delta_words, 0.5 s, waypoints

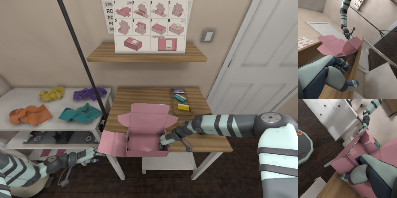R 95 658 304, 1 100 0, -100 1 -2, 4, tips 12 31 105, 17 47 104, 3 48 103, -10 49 101. L -264 651 247, 46 85 23, -76 52 -39, 38, tips 13 -15 105, 18 -64 106, 3 -67 106, -10 -64 102. Base. Head 0 42. Camera 1456, 0 67 74, 100 0 0

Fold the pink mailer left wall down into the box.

R left 1 down 4 near 1 tipaway 0 close 4t505531485i500487494m501495499r500498499 L right 63 up 78 tipnear 4 tipleft 8 open 1t500500500i500500500m501500500r500500500 B500500500
